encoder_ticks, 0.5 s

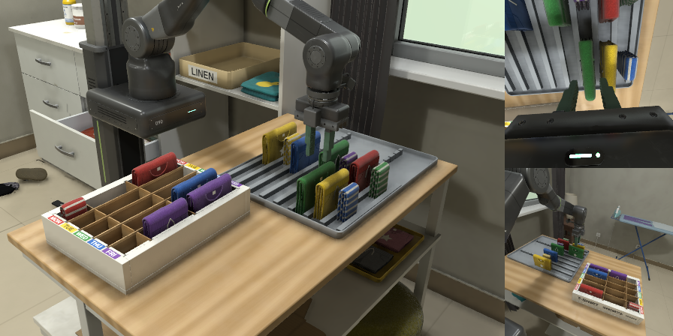R joints 0 61 50 0 69 90, 733 -62 144, 0 0 -100, 100 1 0, 34. Torso joints 471. Base. Camera 1324 -944 638, -59 66 -45, 74 67 1
2044,2742,2615,2046,2833,3068,34,471,0,0,2048

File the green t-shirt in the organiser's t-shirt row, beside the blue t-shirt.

2044,2786,2631,2046,2773,3068,34,471,0,0,2048
